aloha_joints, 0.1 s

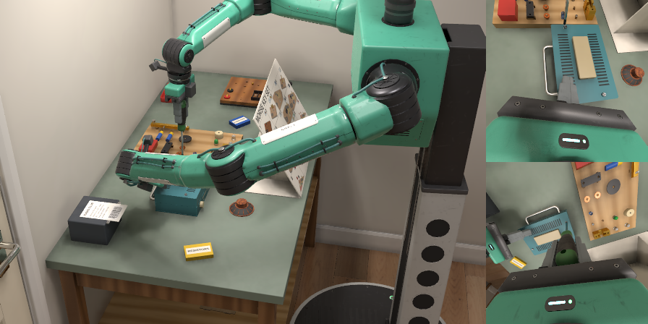R joints 90 28 -100 87 90 -80 -105, 642 -122 227, 1 -1 -100, -27 -96 0, 33. L joints 69 16 -93 49 128 -66 84, 677 23 81, -25 -66 -71, -93 37 -1, 0. Torso joints 762. Base. Camera 278 1639 1245, 8 -83 -55, -100 -10 0
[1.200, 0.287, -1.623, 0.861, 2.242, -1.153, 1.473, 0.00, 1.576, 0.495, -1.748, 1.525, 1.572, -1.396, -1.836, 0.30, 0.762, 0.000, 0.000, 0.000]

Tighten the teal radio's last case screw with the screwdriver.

[1.192, 0.278, -1.632, 0.850, 2.234, -1.151, 1.473, 0.00, 1.573, 0.496, -1.746, 1.522, 1.572, -1.393, -2.234, 0.21, 0.761, 0.000, 0.000, 0.000]
